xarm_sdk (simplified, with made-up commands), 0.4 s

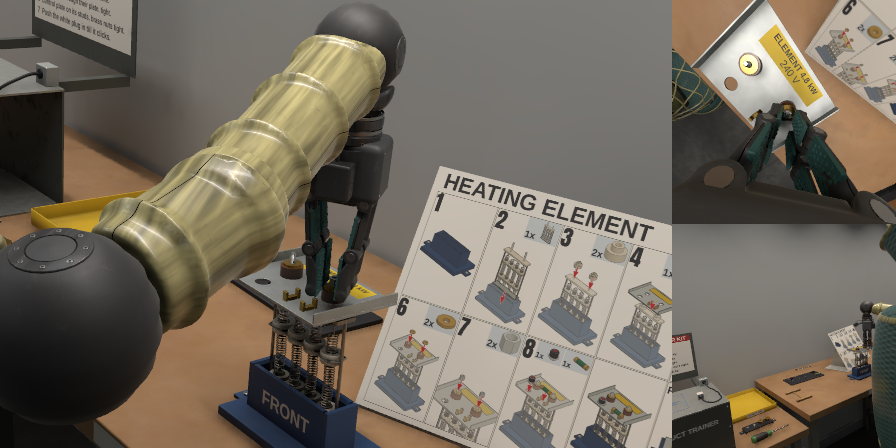R 721 -365 215, -1 1 -100, 71 -70 -2, 16. Camera 169 -1254 646, 49 80 -34, 86 -50 9
arm.set_servo_cartesian([721.0, -364.8, 214.7, -179.0, -0.1, 45.6])
arm.set_gripper_position(124)

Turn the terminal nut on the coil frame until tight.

arm.set_servo_cartesian([732.9, -367.9, 214.4, -179.3, 0.0, 92.3])
